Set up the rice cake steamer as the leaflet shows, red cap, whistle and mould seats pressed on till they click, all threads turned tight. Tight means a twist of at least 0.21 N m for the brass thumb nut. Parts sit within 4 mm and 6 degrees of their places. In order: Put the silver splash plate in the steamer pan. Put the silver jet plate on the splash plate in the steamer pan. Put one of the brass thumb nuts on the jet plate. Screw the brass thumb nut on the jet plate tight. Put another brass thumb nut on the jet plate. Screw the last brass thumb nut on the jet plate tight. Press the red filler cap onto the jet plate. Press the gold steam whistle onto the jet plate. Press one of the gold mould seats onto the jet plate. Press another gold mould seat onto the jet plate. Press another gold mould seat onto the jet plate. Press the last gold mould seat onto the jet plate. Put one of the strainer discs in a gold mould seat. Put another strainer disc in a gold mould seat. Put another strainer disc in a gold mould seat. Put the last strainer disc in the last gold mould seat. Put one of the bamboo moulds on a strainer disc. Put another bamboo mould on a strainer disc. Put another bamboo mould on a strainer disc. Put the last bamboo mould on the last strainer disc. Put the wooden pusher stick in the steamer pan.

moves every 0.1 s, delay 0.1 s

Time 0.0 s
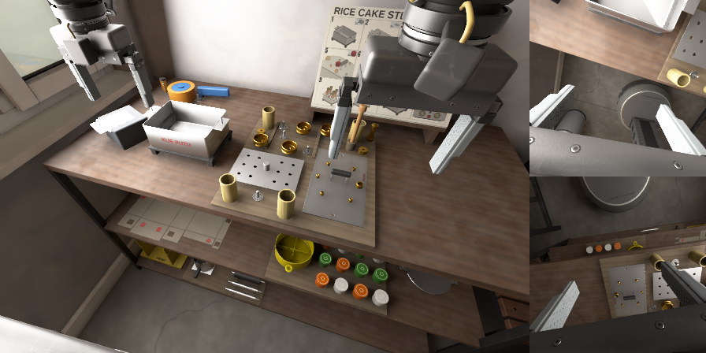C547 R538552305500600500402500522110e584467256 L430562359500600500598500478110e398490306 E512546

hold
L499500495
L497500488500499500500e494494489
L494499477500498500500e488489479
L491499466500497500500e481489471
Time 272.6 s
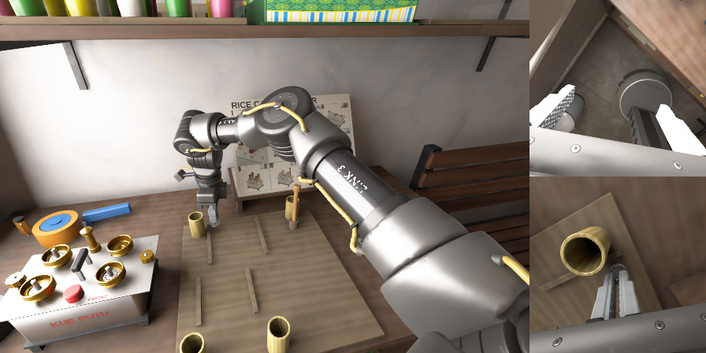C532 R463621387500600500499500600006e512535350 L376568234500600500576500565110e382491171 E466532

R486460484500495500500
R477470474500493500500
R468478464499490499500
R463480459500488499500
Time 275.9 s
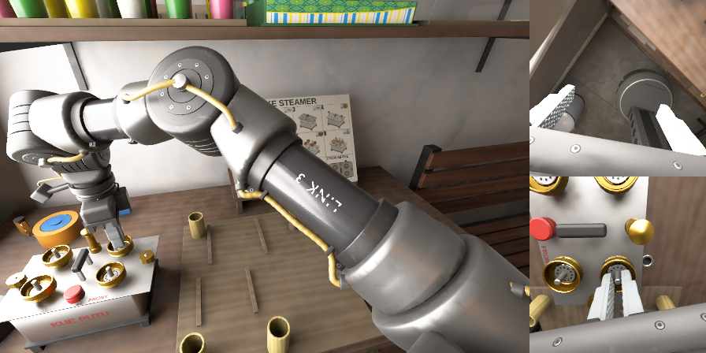C532 R423600342500600500456500590018e483521321 L376568234500600500576500565110e382491171 E466532

hold
R501499500
R501495500
R502487500
R507482497499498500500
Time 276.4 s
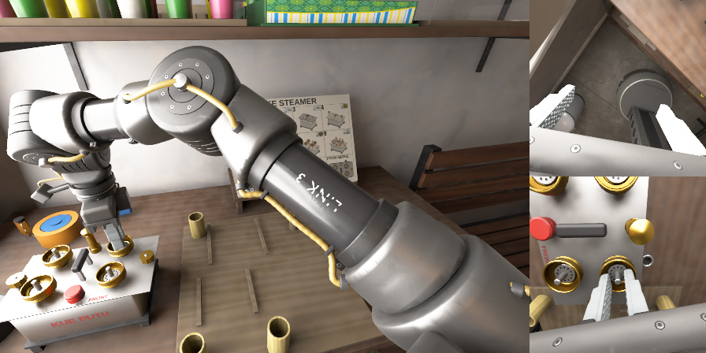C532 R423599342500600500456500590018e484519321 L376568234500600500576500565110e382491171 E466532

R517481492497494500500
R530488487495490501539
R543497482493486502500
R551505479492483502500
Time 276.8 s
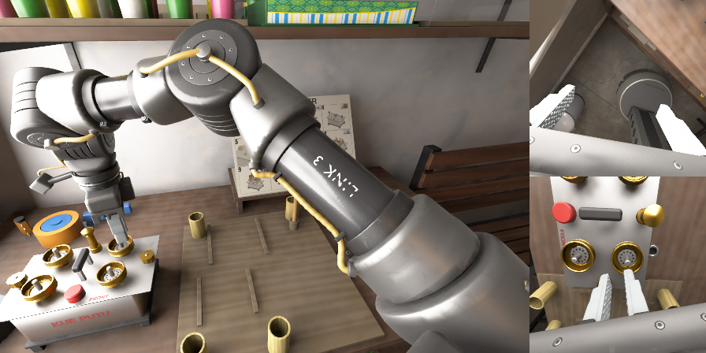C532 R430593339500600497449503586018e492514325 L376568234500600500576500565110e382491171 E466532

R553509477492481502500
R553512476492481503500
R552513476491482503500
R553513476491482504500
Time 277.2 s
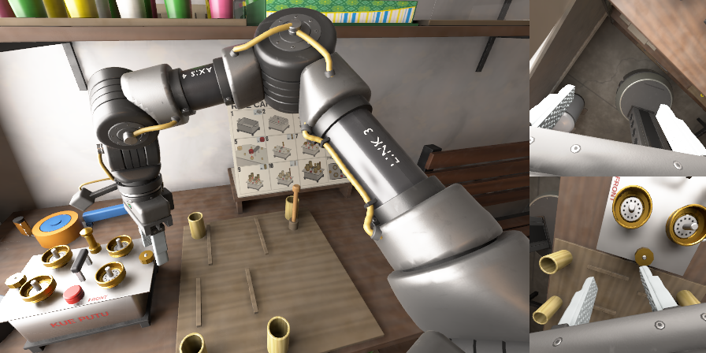C532 R453597329498599485427509568057e519512343 L376568234500600500576500565110e382491171 E466532

R553512477491482504500
R554513477492482504500
R554513476492482505500
R552513476492483506500
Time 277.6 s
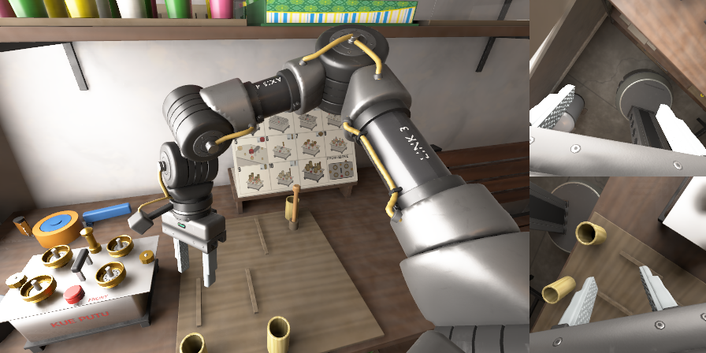C532 R474602319497596474412510546057e539517352 L376568234500600500576500565110e382491171 E466532

R553512476491483506500
R553513477491483506500e549517508
R552513477492483507500
R543512481494486506500
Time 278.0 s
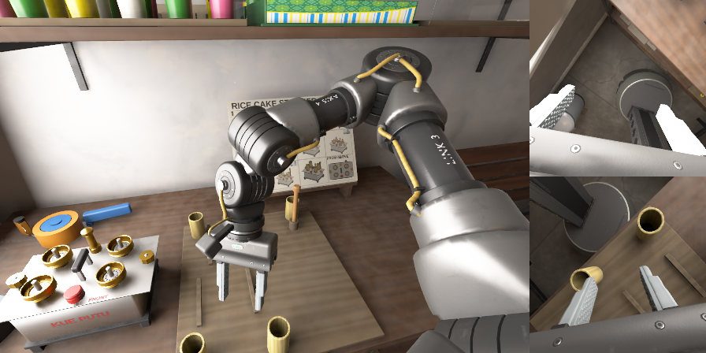C532 R496607310496593462403505523057e559524356 L376568234500600500576500565110e382491171 E466532

R532510485495490504500
R518507492497494502500
R507504497
hold
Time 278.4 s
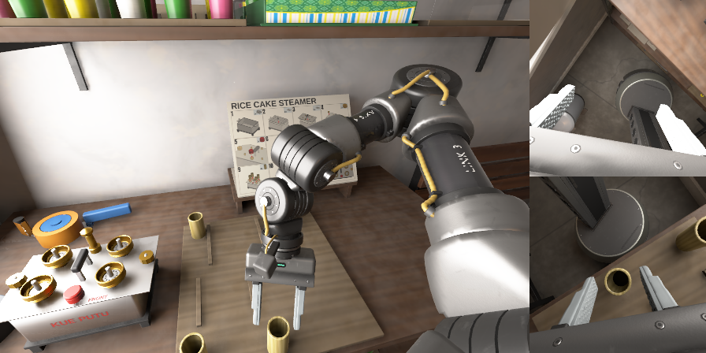C532 R507610305495590457401500511057e567529356 L376568234500600500576500565110e381491171 E466532

hold
hold
R501506500
R500512500
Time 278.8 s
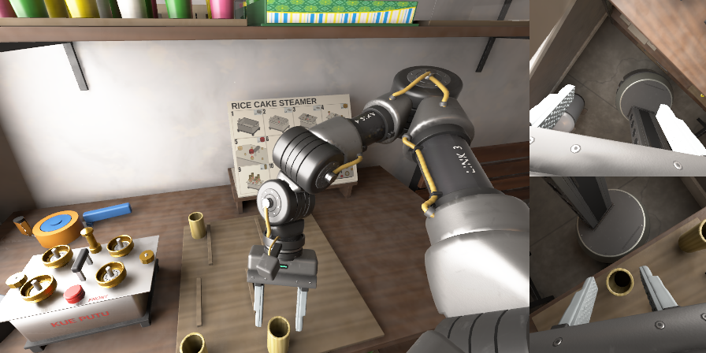C532 R507611305496590457401500510057e567530356 L376568234500600500576500565110e382491171 E466532

R500519500499500500500
R500522500
R501521500
R501517500e494508502
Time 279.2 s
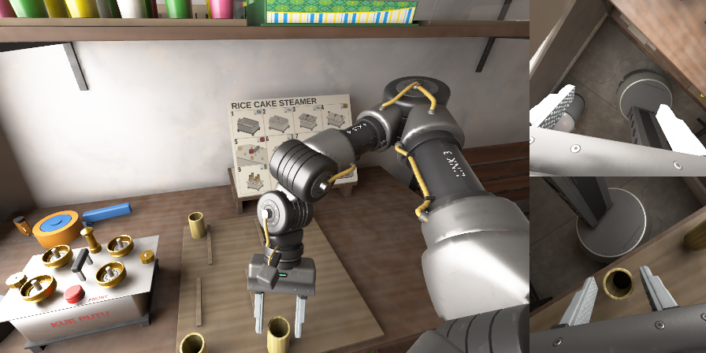C532 R507618305496590456401500510057e565536359 L376568234500600500576500565110e382491171 E466532

R500509500e496502501
R500503500e499500500
Re499500499
R500500500500500500460
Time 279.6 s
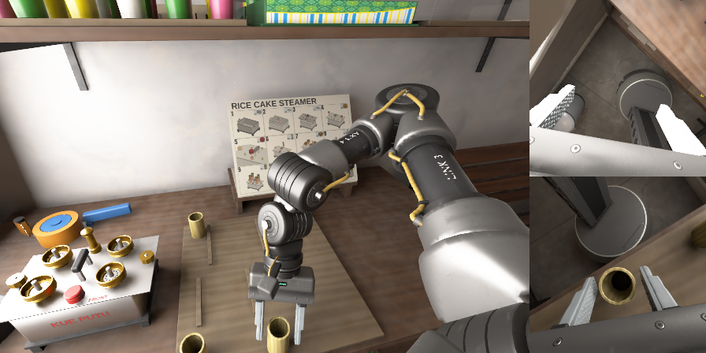C532 R507622305496590456401500510057e564536359 L376568234500600500576500565110e382491171 E466532

R500499500500499500460
R500500500500500500460
R500500500500500500460
hold
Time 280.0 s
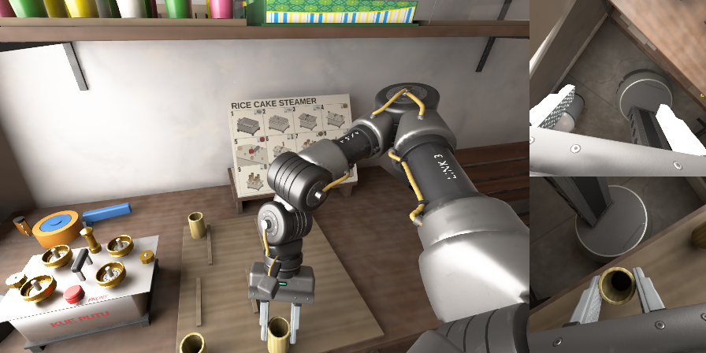C532 R507622305496590456400500510040e564536359 L376568234500600500576500565110e382491171 E466532

hold
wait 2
R498492501
R494484502500502500500
R481476504500507500500
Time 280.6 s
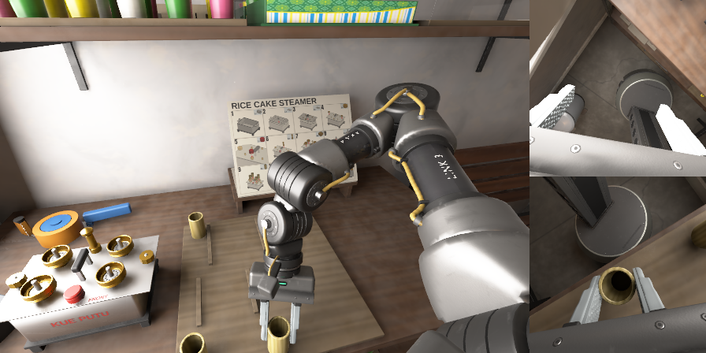C532 R507621305496590456400500510040e564536359 L376568234500600500576500565110e382491171 E466532

R468473507500512500500
R457473510500515500500
R451475512500517500500
R448475512500518500500
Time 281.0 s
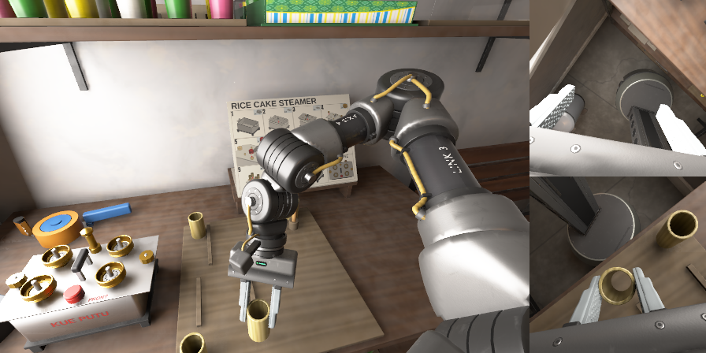C532 R493609309489590457404501527040e558528357 L376568234500600500576500565110e382491171 E466532

R448474512500519500500e473484495
R448475512500519501500e472484493
R448475513500518501500
R448475513500518501500
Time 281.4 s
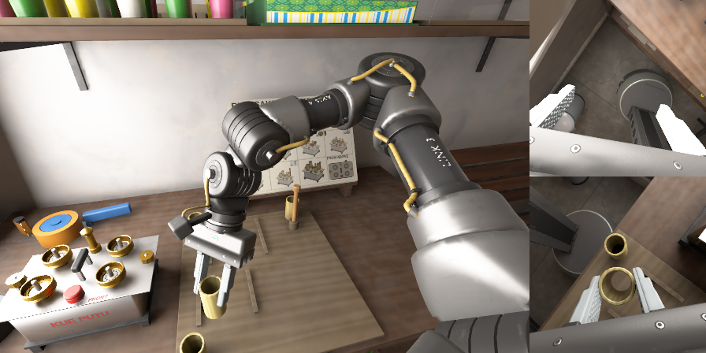C532 R472599314478590462414501551040e546522355 L376568234500600500576500565110e382491171 E466532

R448475513500519500500
R449475513501519500500
R448474514501519500500
R448475514501519501500
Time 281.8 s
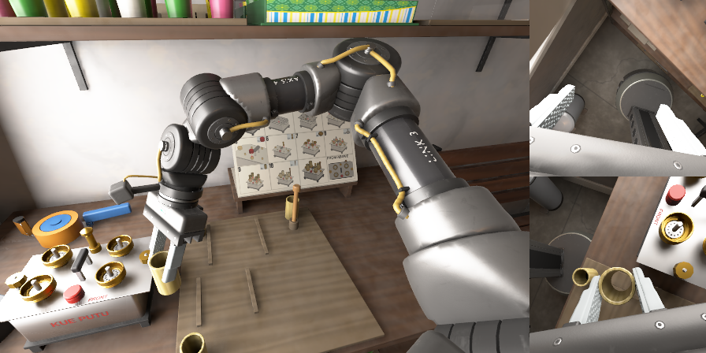C532 R451589319470590469430501572040e533517350 L376568234500600500576500565110e382491171 E466532

R447478514500519501500
R447485514501519500500
R446491515501520500500
R444495515501520501500
